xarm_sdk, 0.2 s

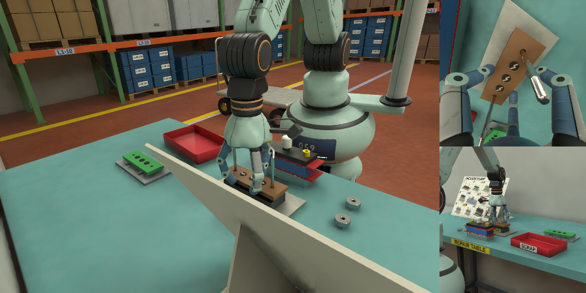R 475 -19 52, 0 0 -100, 97 -24 0, 58, tips 0 -43 147, 29 18 146, -29 18 146. Base. Camera 898 211 357, -74 -52 -42, -55 83 -7
arm.set_servo_cartesian([475.1, -19.5, 52.4, -180.0, 0.2, 76.4])
arm.set_gripper_position(347)
arm.move_thumb(0.0, -43.0, 146.8)
arm.move_index(28.6, 18.1, 145.6)
arm.move_middle(-29.1, 18.2, 145.7)
base.move(0.0, 0.0, 0.0)

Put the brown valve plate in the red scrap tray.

arm.set_servo_cartesian([475.0, -19.5, 82.6, -180.0, 0.2, 76.4])
arm.set_gripper_position(258)
arm.move_thumb(0.0, -30.0, 143.9)
arm.move_index(25.5, 10.4, 143.6)
arm.move_middle(-25.0, 10.4, 143.7)
base.move(0.0, 0.1, 0.0)
